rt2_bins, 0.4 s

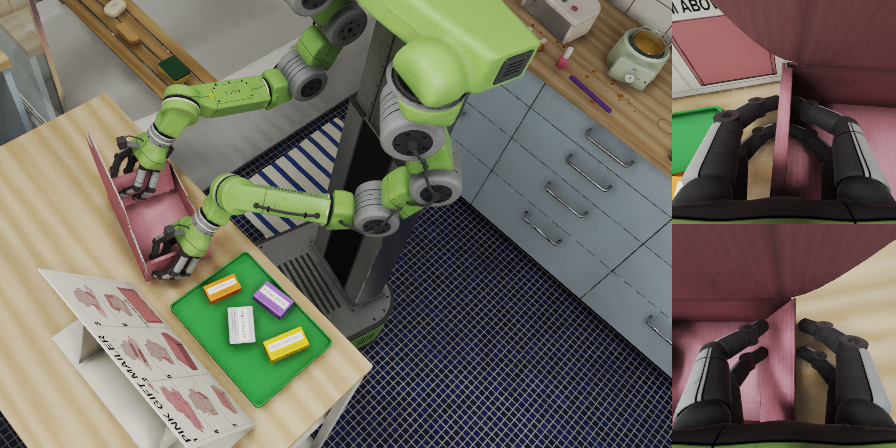R 506 -182 894, 61 4 -79, 2 -100 -4, 32, tips 19 -24 147, 18 24 147, -18 24 147, -18 -28 147. L 517 41 868, 71 4 -70, 4 -100 -1, 5, tips 19 11 144, 18 -10 145, -18 -10 145, -18 11 142. Base. Camera 674 696 2157, -38 -38 -84, -85 50 15

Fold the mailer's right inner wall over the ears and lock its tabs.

0 130 126 124 125 117 125 226 128 133 128 128 125 128 128 125 128 128 127 128 128 128 128 128 128 128 255 128 128 128 128 128 128 128 128 127 127 128 128 128 128 128
